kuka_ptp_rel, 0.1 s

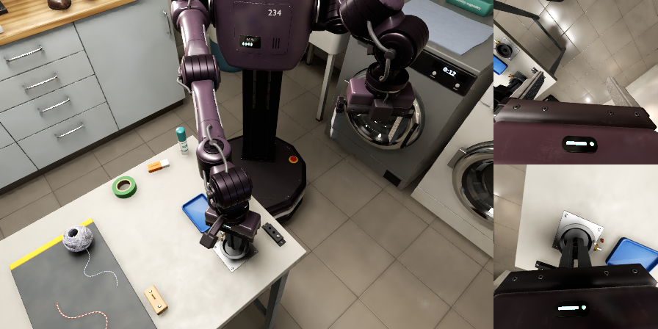R joints 79 -16 -3 15 -15 -90 -130, 714 -14 41, 7 2 -100, -31 -95 -4, 6. L joints 146 18 -144 73 -84 57 122, 545 242 262, 0 0 -100, 0 100 0, 110. Torso joints 641. Camera 1044 45 763, -61 -6 -79, -10 99 0

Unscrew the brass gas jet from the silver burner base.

R: PTP_REL {A1 -1.16, A2 0.13, A3 -0.08, A4 2.06, A5 -0.71, A6 -0.73, A7 -0.06}
R: GRIP(3.9)
